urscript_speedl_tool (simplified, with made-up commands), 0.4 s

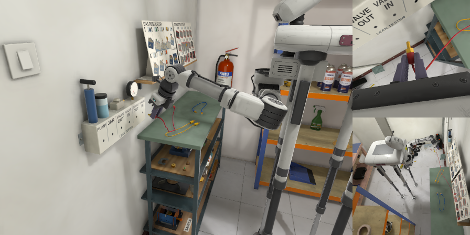R -89 362 912, -39 87 29, 60 0 80, 14. Base. Camera 1392, 0 38 93, 100 -1 0

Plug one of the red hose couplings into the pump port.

speedl(in_tool([-0.050, -0.231, 0.049, 0.16, 0.00, -0.28]), a=5)
rq_move(255)
set_base([0.000, 0.000, 0.000])
